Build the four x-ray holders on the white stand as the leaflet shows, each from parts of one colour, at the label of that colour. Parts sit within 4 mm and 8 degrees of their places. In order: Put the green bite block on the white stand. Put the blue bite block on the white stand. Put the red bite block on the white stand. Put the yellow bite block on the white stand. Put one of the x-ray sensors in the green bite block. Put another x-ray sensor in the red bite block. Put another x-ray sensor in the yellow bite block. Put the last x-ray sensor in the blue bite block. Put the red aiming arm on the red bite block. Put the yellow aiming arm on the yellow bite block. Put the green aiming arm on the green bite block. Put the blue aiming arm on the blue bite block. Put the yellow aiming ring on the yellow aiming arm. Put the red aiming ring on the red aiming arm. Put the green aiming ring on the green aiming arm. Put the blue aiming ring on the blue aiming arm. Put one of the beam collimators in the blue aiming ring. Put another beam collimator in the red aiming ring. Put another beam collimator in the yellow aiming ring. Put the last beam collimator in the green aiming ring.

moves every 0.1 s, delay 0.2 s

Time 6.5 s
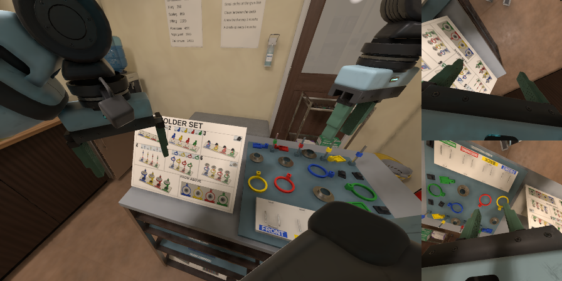C535 R570546314499600500404499470032e632522279 L461553303500600500410501456110e405532261

R515512501500503499500e508523498
R516512500500503499500e507512490
R518515500500504499500e510498474
R520518500500505500500e511485459
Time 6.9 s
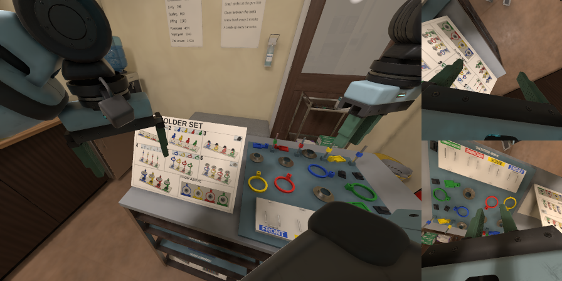C535 R577551314500600500403500475032e636532279 L461553303501600500410501456110e405532261

R521521499500505500500e508480455
R524525500500505500500e503478456
R529531501500506500500e502484458
R532536501500507500500
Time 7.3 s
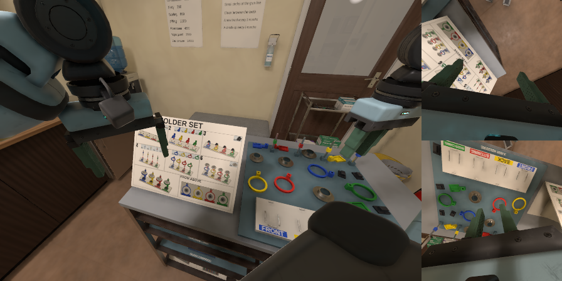C535 R587561314500600500402500482032e639525260 L461553303501600500410501456110e405532261

R531539501500507500500
R530541501500507500500
R529542501501507500500
R527543501501506499500
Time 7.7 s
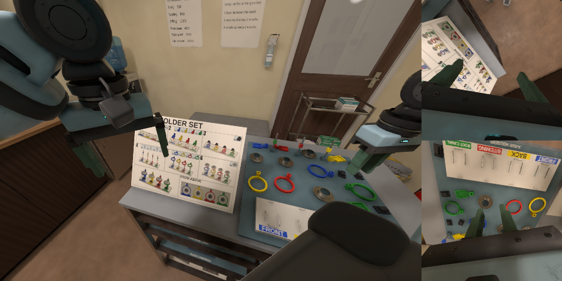C535 R601579314499600499400499493032e640523248 L461553303501600500410501456110e405532261

R526544501500505499500e502505495
R524543501500504500500
R520539501500503500500
R517533500500503499500
